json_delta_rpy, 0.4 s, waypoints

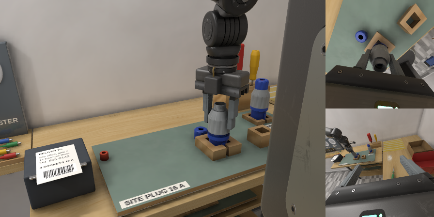R 320 -504 381, 82 47 -34, 49 -87 -1, 110. L 586 93 94, 0 0 -100, -67 -74 0, 51. Camera 21 225 355, 93 0 -37, -1 -100 -3

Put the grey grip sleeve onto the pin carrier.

{"right": {"position": {"x": 0.2, "y": 0.2, "z": 0.1}}, "left": {"position": {"x": -0.1, "y": 0.8, "z": -1.1}, "rotation": {"roll": 0.1, "pitch": 0.0, "yaw": -55.3}, "grip": 0.41}}
